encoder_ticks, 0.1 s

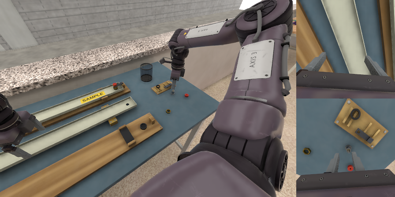R joints -31 125 2 82 -60 33 70, 450 -555 66, 0 0 -100, 53 -85 -1, 33. L joints 113 20 -120 76 -74 26 23, 574 141 75, -1 0 -100, 86 -50 -1, 105. Torso joints 770. Base. Camera 119 -56 524, 53 -47 -71, -66 -75 0
1695,3466,2075,2981,1362,2428,2840,33,3333,2280,684,2913,1202,2343,2312,105,770,0,0,2048

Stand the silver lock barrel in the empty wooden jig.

1692,3462,2073,2984,1369,2422,2836,33,3320,2266,658,2856,1220,2359,2478,105,769,0,0,2048
